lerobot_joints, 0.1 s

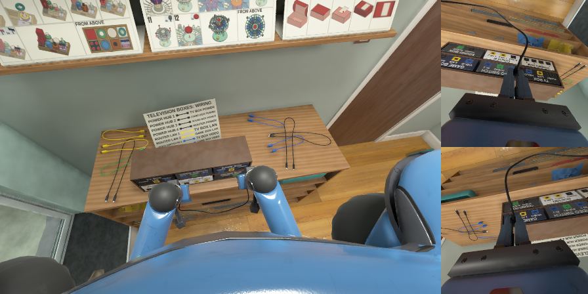R joints -19 -22 144 -6 -103 16, 333 -153 250, 35 0 -94, 0 100 0, 10. L joints -32 -19 142 -11 -106 27, 329 108 251, 35 -1 -94, 0 100 0, 9. Torso joints 788. Base. Camera 97 -9 919, 52 -9 -85, -17 -99 0
{"right_j1.pos": -18.9, "right_j2.pos": -22.1, "right_j3.pos": 144.3, "right_j4.pos": -6.3, "right_j5.pos": -102.7, "right_j6.pos": 16.3, "right_grip.pos": 10, "left_j1.pos": -32.1, "left_j2.pos": -18.9, "left_j3.pos": 142.4, "left_j4.pos": -10.9, "left_j5.pos": -105.7, "left_j6.pos": 27.4, "left_grip.pos": 10, "t1.pos": 787.5, "forward.pos": 0.0, "left.pos": 0.0, "turn_left.pos": 0.0}

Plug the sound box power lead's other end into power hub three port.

{"right_j1.pos": -18.3, "right_j2.pos": -22.2, "right_j3.pos": 144.2, "right_j4.pos": -6.0, "right_j5.pos": -102.6, "right_j6.pos": 15.8, "right_grip.pos": 0, "left_j1.pos": -32.5, "left_j2.pos": -18.6, "left_j3.pos": 142.2, "left_j4.pos": -11.1, "left_j5.pos": -106.0, "left_j6.pos": 27.7, "left_grip.pos": 0, "t1.pos": 787.5, "forward.pos": -6.5, "left.pos": 27.6, "turn_left.pos": 0.0}
